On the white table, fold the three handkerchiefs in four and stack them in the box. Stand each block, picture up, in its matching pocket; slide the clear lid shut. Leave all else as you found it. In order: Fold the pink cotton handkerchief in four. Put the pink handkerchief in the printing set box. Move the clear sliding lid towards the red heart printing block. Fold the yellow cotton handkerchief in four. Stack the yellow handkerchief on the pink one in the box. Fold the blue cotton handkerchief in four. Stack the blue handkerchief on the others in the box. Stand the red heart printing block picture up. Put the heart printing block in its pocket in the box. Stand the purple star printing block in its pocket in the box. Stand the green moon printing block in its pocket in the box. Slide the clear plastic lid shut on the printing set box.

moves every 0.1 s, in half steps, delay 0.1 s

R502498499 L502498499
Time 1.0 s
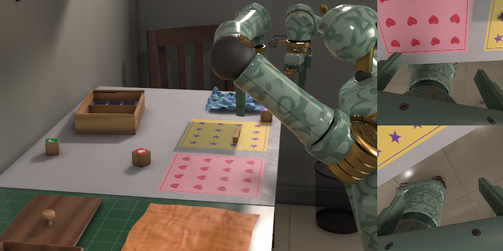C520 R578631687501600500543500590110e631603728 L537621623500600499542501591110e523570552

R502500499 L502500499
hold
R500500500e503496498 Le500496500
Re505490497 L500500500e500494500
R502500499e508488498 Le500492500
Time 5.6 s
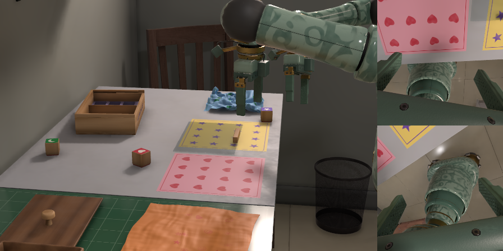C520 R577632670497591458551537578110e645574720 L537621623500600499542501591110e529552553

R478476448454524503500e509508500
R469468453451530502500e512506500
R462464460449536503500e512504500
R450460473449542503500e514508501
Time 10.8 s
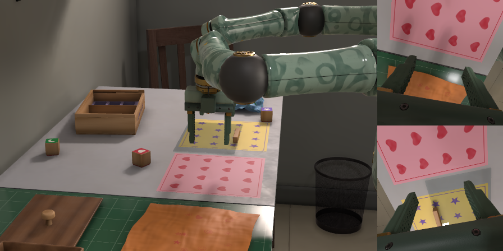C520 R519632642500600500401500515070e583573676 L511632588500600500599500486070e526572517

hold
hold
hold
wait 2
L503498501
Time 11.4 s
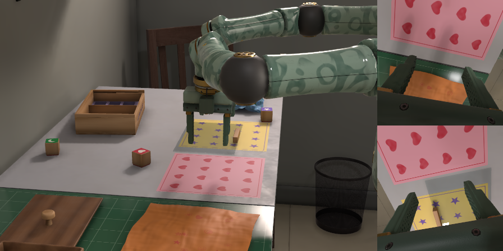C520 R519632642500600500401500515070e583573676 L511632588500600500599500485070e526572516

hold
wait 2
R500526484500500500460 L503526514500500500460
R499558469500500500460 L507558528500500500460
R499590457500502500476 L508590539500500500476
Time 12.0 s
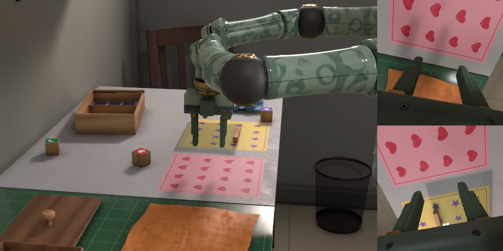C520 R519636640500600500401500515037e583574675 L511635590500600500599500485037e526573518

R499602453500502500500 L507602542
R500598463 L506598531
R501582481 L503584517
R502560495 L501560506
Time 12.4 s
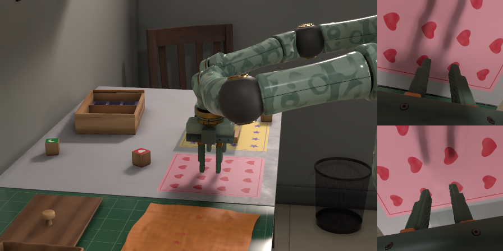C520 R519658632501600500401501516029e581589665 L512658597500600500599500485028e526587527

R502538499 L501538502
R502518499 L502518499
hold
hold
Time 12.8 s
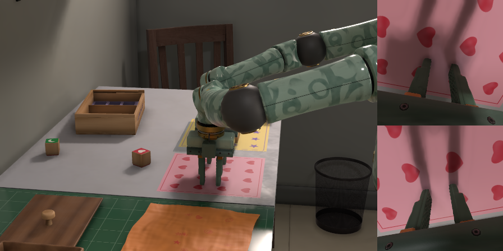C520 R519662632500600500401500516028e582591664 L513663597500600500599500485028e527590528

R502508499500500500490 L500506500500500500490
R502510499500500500490 L500508500500500500490
R500510500500500500491 L499508498500500500491
R500510500499500498491 L499508498500500500491
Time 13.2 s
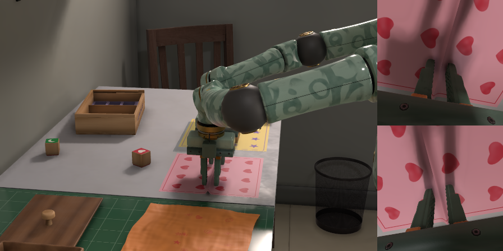C520 R519662632500600500401500516018e582591663 L513663598500600500599500485018e527590528

R500510500500500500495 L499508498500500500491
R500510500500500500500
L499508498500500500495
L499508498500500500495
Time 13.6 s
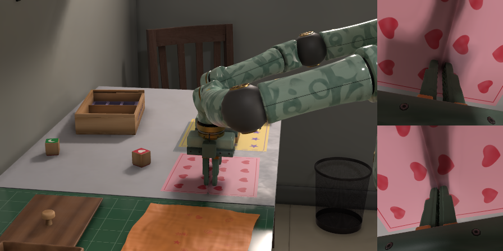C520 R519662632500600500401500516002e582591663 L513663598500600500599500485002e527590528

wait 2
R497484502 L496482500
R489456501 L489456501
R485428502 L483428503
R484414500501500502500 L485416502501500502500
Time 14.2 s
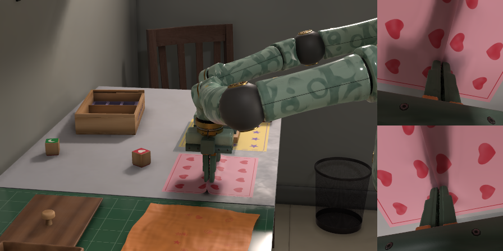C520 R517657632501600500401501516002e580587664 L511657598500600500599500485002e526586528

R476408502501500511500e494444510 L477410504501500511500
R472414504504500523500 L473414506504500523500
R490436503507500537500 L492436502505500538500
R516464500508500548500 L519464496506500547500
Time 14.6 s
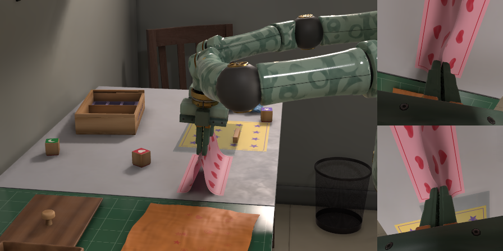C520 R512639633488599502402488516002e581577671 L506639599488599502598512485002e525576525

R544500496510500554500 L544500492507500553500
R561528491508500555500 L560528489508498555500
R567546485507498549500 L568546490508498548500
R562550488506498540500 L563550490508500539500
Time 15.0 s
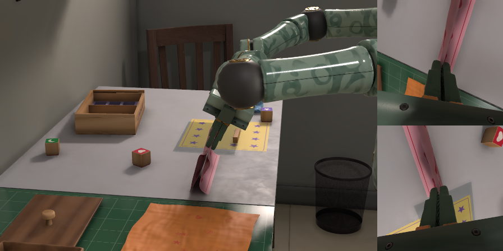C520 R521640632452587508414451514002e590581686 L516640597451587507586550487002e525579525

R554552490506500536500 L554554490505500534500
R547552490504500532500 L546554493506498531500
R539548492503500521500 L540550494504498520500
R534544495 L534544495
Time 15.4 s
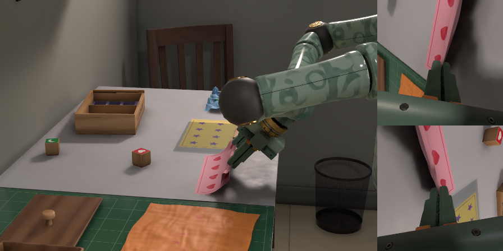C520 R532650630433574511427432512002e594590689 L525650596432573510572568489002e527588530

R525540495 L527540494
R520536496 L520536496
R512522498 L512522498
hold
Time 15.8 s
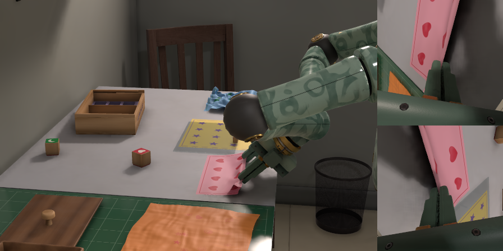C520 R538659628431571511430430511002e597599688 L532659595430571511570571489002e529597533

L502500499
hold
L500500500
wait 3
R502496499500500500514 L502494499500500500514
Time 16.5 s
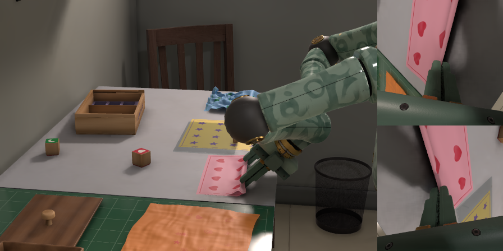C520 R538659628431571511430430511002e597599688 L532660595430571511570571489002e529597533

R502488499 L502488499
R511476499497500490500 L512478498500500491500
R521468497496500477500 L520468496496500480500
R523460496495500462500 L523462496494500464500
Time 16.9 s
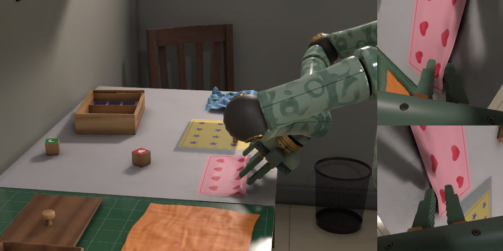C520 R539656628434575510426433512016e597597689 L533656595433574511573567489016e529596533

R520454496492502449500e473428501 L518454495492502452500
R518442488485518449500e465420487 L507436487490502446500
R522436478482540455500 L494418473491500448500
R529436466481564470500 L478412453496498459500
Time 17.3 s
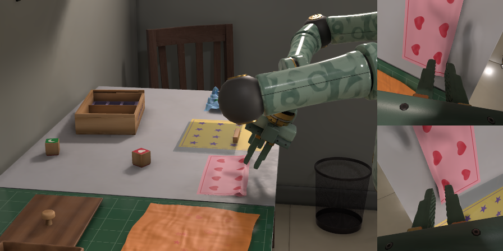C520 R544644626467594508411466529016e590580688 L535643592467594505593534486016e526581522

R534444454482580485500 L462422432496498472500
R535460451484590493500 L450446414496496477500
R533476456485592494500 L443466406495494475500
R531486457486590496500 L441480407498494476500
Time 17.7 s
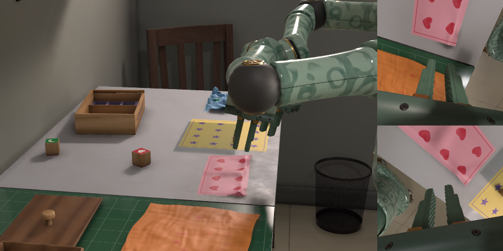C520 R550635618479597512437478574016e585570680 L527631577484599502598516488016e529573506

R531492457485590497500 L446486416497496479500
R534492454484590495500 L460492433496498484500
R535494451484590495500e489474460 L473494456497498490500
R535494448484590495500e491478464 L486496478
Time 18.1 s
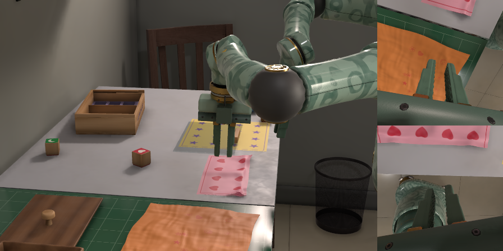C520 R557634608490599511496488599016e581560670 L517628561499600501599501490016e537572491

R534494447484590495500e493476467
R534496449486586496500e495476471
R529496454488578495500
R523496464489560497500
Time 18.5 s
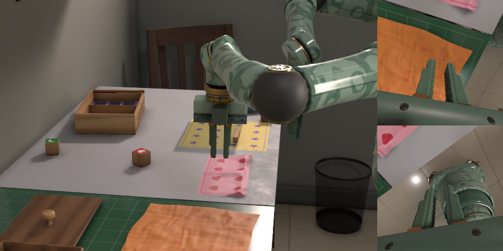C520 R564633596499600504562498579016e579554661 L516628559500600500600500491016e538571489

R516496475492540498500
R509498488496520500500
hold
R502500499500500500500
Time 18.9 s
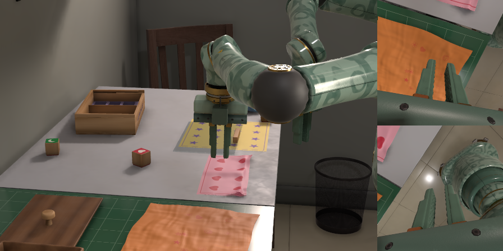C520 R566632593500600500576500565016e579552659 L516628559500600500600500491016e538571489

R500498500
hold
hold
B502498503
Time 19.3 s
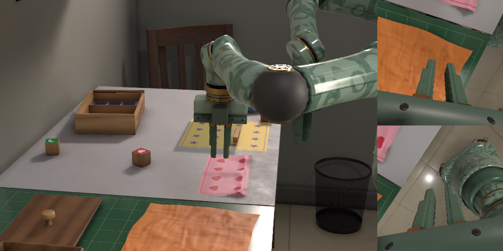C520 R566632593500600500575500566016e579552659 L516628559500600500600500491016e538571489

B504494508
B507490514
B510486520
B514482526
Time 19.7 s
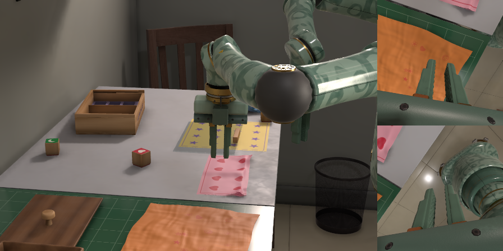C520 R565632594500600500573500568016e577552661 L516628559499600500600501493016e539571490

B517478531
B519475536
B521473540
B523470543
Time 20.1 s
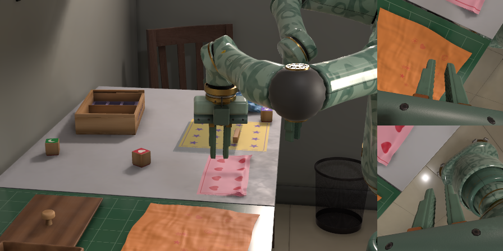C520 R562632598500600500567500575016e568552665 L516628558499600500600501503016e545571491

R500500500 B525468547
B527466550
B529465552
B529464553
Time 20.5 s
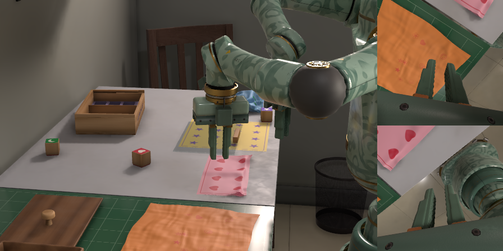C520 R554632603500600500554500584016e548552671 L516628557499600500598501519016e556571496

B529463553
B529463553
B529464553
B528465552
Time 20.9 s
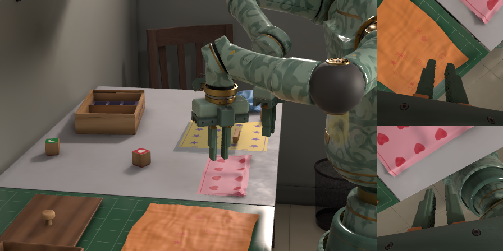C520 R548632607500600500542500591016e534552673 L516628556499600500595501532016e563571500

B527466549
B525468546
B523471543
B521473540
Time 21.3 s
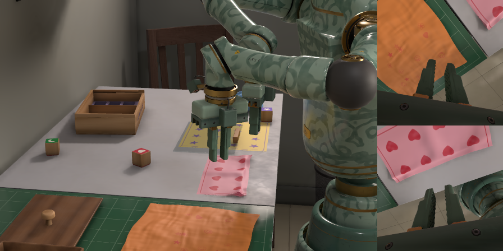C520 R539632610500600500527500596016e513552673 L516628554500600500588501547016e572571508

B519476535
B516479530
B513483525
B510486519
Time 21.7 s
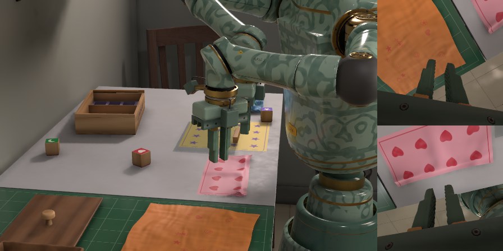C520 R534632611500600500518500598016e504552671 L516628554500600500584500554016e576571512

B507491513
B504495507
hold
hold
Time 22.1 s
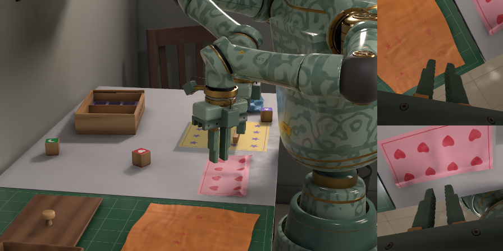C520 R532632611500600500515500599016e499552671 L516628553500600500582500557016e578571514

hold
hold
R489528504500500500540
R474558507
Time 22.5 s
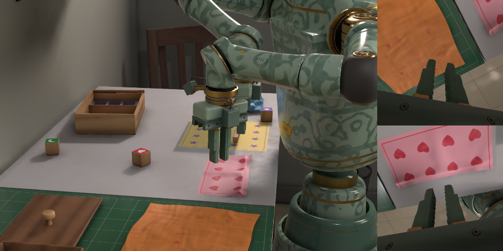C520 R532634611500600500515500599031e499554671 L516628553499600500582501557016e578571514

R462586510500498500500
R457600510498498501500
R470596508
R486580503
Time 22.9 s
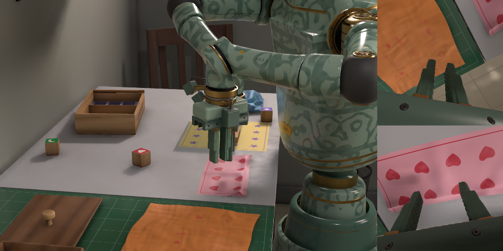C520 R525652613500600500514500599056e497564672 L516628553500600500582501557016e578571514

R496558500
R500538500
R501518502
hold
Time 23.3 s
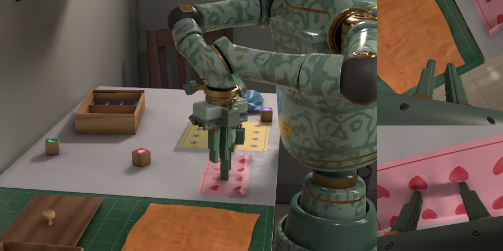C520 R524662613500600500514500599056e497574672 L516628553499600500582501557016e578571514

hold
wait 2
R501510502500500500497
R501512502
R501512502500500500497
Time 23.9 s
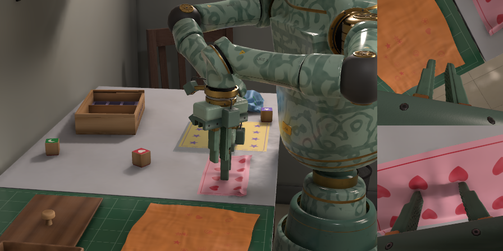C520 R524662613500600500514500599054e497573672 L516628553499600500582501557016e578571514

R501512502500500500497
R501512502500500500497
R499512503500500500497
hold
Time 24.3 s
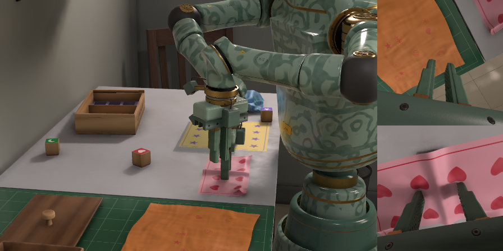C520 R524662613500600500514500599049e497574672 L516628553499600500582501557016e578571514

R499512503500500500497
hold
R500512500500500500497
hold
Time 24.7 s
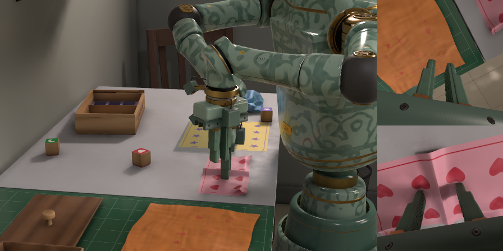C520 R524662613500600500514500599044e497574672 L516628553499600500582501557016e578571514

R499512503500500500497
hold
R499512503500500500497
hold
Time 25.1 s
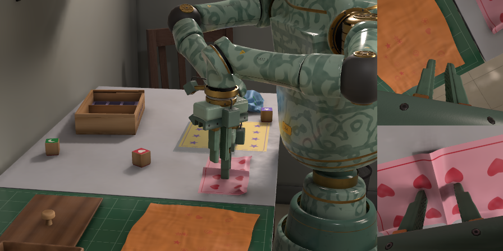C520 R524662613500600500514500599040e497574672 L516628553499600500582501557016e578571514

R499512503500500500497
hold
R500512500500500500497
hold
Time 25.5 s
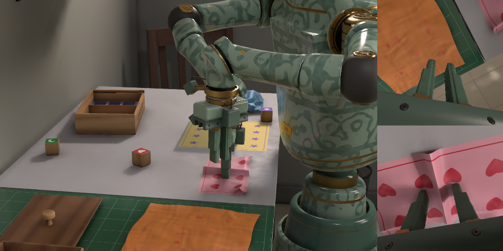C520 R524662613500600500514500599035e497574672 L516628553499600500582501557016e578571514

R499512503500500500497
hold
R499512503500500500497
hold
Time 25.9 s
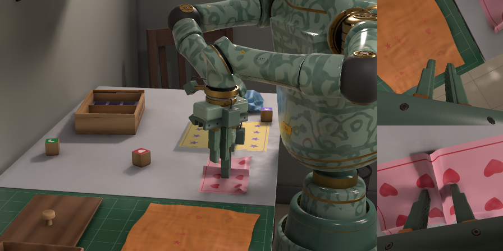C520 R524662613500600500513500599030e497574672 L516628553499600500582501557016e578571514

R500512500500500500497
hold
R499512503500500500497
hold
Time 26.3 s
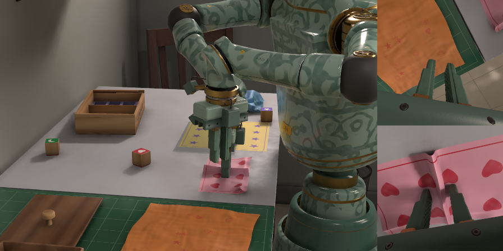C520 R524662613500600500513500599025e497574672 L516628553499600500582501557016e578571514

R499512503500500500497
hold
R500512500500500500497
hold
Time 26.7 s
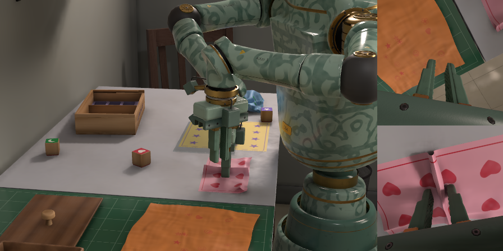C520 R524662613500600500513500599020e497574672 L516628553499600500582501557016e578571514

R499512503500500500497
hold
R499512503500500500497
hold
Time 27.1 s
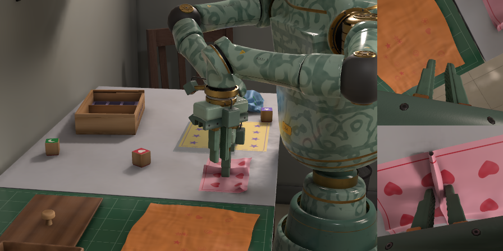C520 R524662613500600500513500599015e497574672 L516628553499600500582501557016e578571514

R500512500500500500497
hold
R498510501500502500497
hold
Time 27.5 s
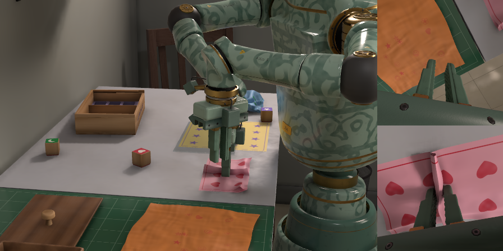C520 R524662613500600500514500599011e497574672 L516628553499600500582501557016e578571514

R499508503500500500497
hold
R501508502500500500497
hold
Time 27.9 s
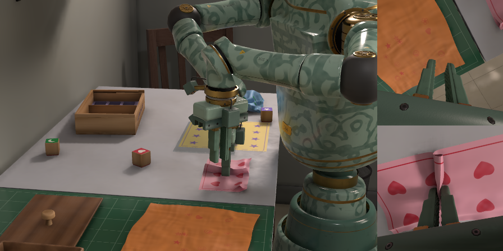C520 R524662613500600500514500599002e497574672 L516628553499600500582501557016e578571514

hold
hold
hold
R501508502500500500507
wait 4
R501480502e497492504
R501450502e495470507
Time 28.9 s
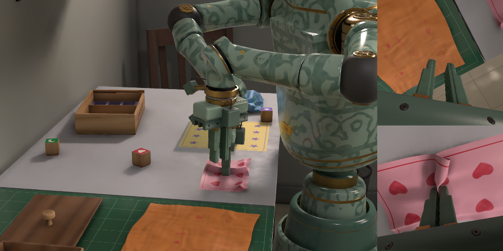C520 R524662613500600500514500599003e497574672 L516628553499600500582501557016e578571514

R500422500e496446509
R499410503e499436510
R493406508e497434520
R484410516e493440533
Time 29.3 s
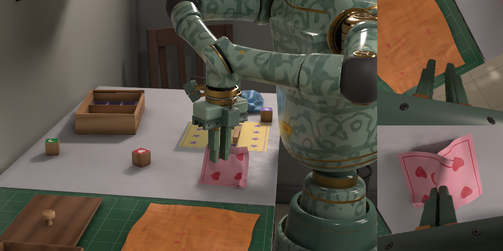C520 R523645614500600499514501599003e496564674 L516628553499600500582501557016e578571514

R462418535493498499500
R438426553487496501500
R419440568483496503500
R410454577485498502500
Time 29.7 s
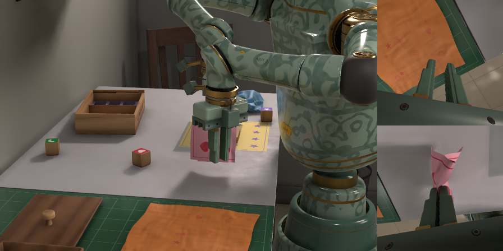C520 R513628622499600492512508599003e492553689 L516628553499600500582501557016e578571514

R405470580485498502500
R402482582485496502500
R401490585485496502500
R401494585485498502500
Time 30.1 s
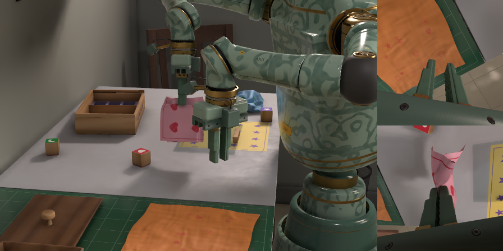C520 R490622641499598479509521597003e492557724 L516628553499600500582501557016e578571514

R402496582485498502500
R402494582485498502500
R403494584486498503500
R403494584486496503500
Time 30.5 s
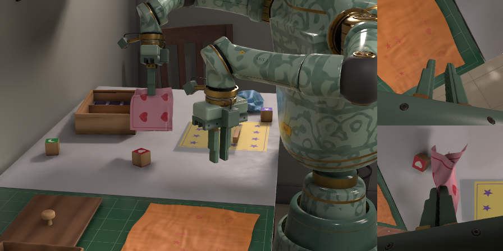C520 R472621657499595469508531595003e497562740 L516628553499600500582501557016e578571514

R402494582485496502500
R402494582485498502500
R407494579486498503500
R415494573488498502500
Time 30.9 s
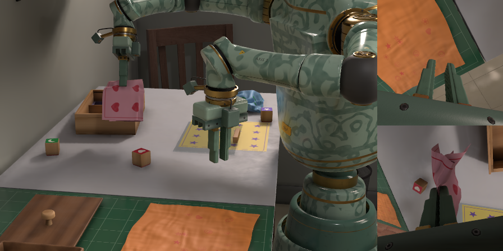C520 R449620677499591458505542590003e502569750 L516628553499600500582501557016e578571514

R433494556490498503500
R454496537495498503500
R477498517
hold
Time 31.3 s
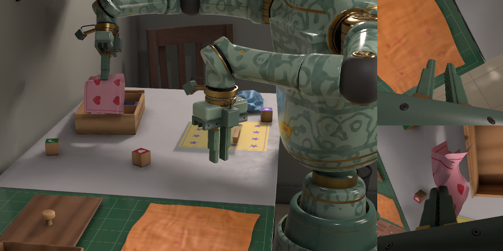C520 R438620686498588453504547588003e502570749 L516628553499600500582501557016e578571514

R502500499500500500500
R502498499
hold
hold
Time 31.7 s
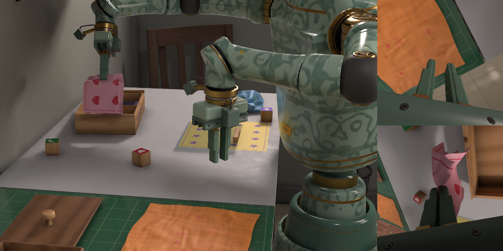C520 R438620686498588453504547588003e501570748 L516628553500600500582501557016e578571514

hold
hold
R503518517496500500490
R504538537491500500500
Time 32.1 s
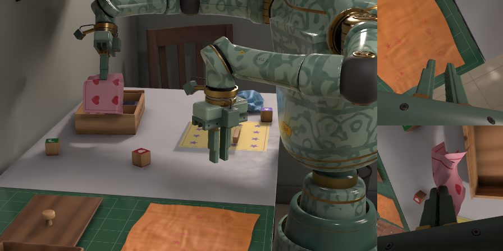C520 R438620686498588453503547588002e501570748 L516628553500600500582501557016e578571514

R507552558488498500500
R507554570488498500500
R506554577489500501500
R503552579489500501500
